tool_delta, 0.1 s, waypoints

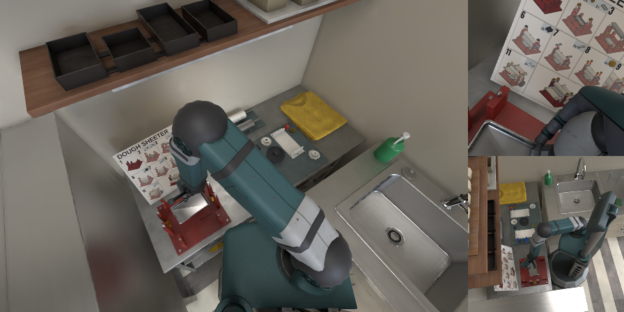R -211 841 308, -7 95 -31, -48 24 85, 0, tips 15 40 124, 17 54 125, 7 45 63. Base. Camera 971, 0 85 53, 100 0 0

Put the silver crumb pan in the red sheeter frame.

R492509536499500501500t503510496i501491497m500500500 B500500500
